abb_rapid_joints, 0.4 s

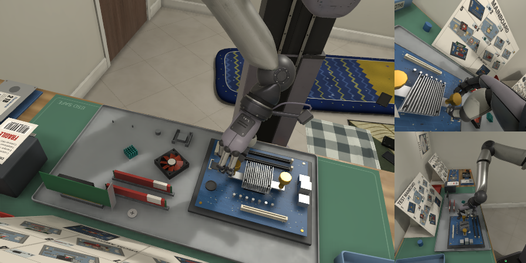R joints 115 49 30 119 46 65 -51, 458 -240 871, 0 0 -100, 73 -68 -1, 30, tips 13 18 104, 20 60 105, 5 61 105, -8 34 55. Torso joints 817. Base. Camera 832 -347 1361, -69 4 -73, 0 100 6
MoveAbsJ [114.8,48.7,30.1,118.9,45.9,64.8,-51.1], vmax, fine, tool0;
g_MoveTo 30.1;
Set_thumb [12.8,17.7,104.4];
Set_index [20.1,60.4,105.1];
Set_middle [5.1,60.5,104.7];
Set_ring [-8.2,34.0,55.2];
Set_torso [817.2];
Set_base [0.0,0.0,0.0];

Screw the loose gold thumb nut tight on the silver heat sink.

MoveAbsJ [129.8,56.8,9.9,117.1,25.7,19.8,-90.3], vmax, fine, tool0;
g_MoveTo 30.4;
Set_thumb [13.0,17.8,104.5];
Set_middle [5.1,61.4,104.6];
Set_ring [-8.2,34.0,54.7];
Set_torso [815.9];
Set_base [0.0,0.1,0.0];
